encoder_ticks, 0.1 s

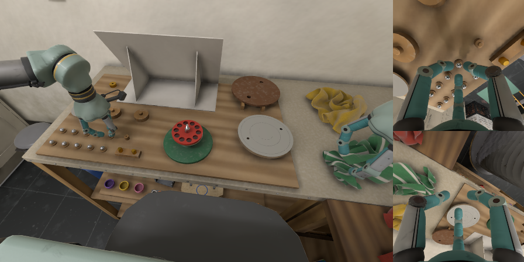R joints 103 65 -75 133 -116 133 113, 325 -293 1047, 0 0 -100, 0 100 0, 40, tips 0 -28 146, 24 14 147, -24 14 147. L joints 109 65 -117 112 -114 93 -94, 431 366 905, 0 0 -100, -37 -93 0, 23, tips 0 19 147, 17 -10 146, -17 -9 146. Torso joints 328. Base. Head 8 50. Camera 101 11 1358, 63 9 -77, 14 -99 0
3223,2791,1194,3564,729,3563,3332,40,0,-28,146,24,14,147,-24,14,147,3294,2788,714,3326,749,3111,973,23,0,19,147,17,-10,146,-17,-9,146,328,0,0,2048,2139,2618

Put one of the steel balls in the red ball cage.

3223,2792,1194,3564,729,3563,3332,40,0,-28,146,24,14,147,-24,14,147,3267,2788,713,3325,739,3085,989,23,0,19,147,17,-10,147,-17,-9,147,328,0,0,2048,2139,2618
